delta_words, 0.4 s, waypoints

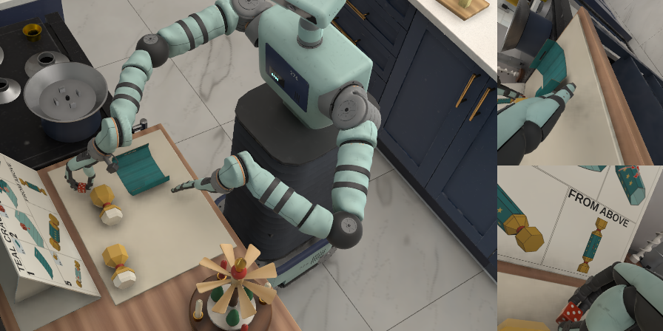R -293 1392 936, 0 97 -22, -100 0 0, 17, tips 13 21 105, 18 52 106, 4 51 106. L 31 1404 903, -2 96 -28, 87 -13 -48, 25, tips 47 -87 62, 22 -121 81, 4 -129 85. Base. Camera 1433, 9 80 60, 99 -11 0

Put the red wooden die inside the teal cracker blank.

R right 33 up 17 away 17 ccw 25 close 17t501514497i499495498m500497497 L right 0 tipaway 0 open 1t500500500i500500500m499500500 B500500501
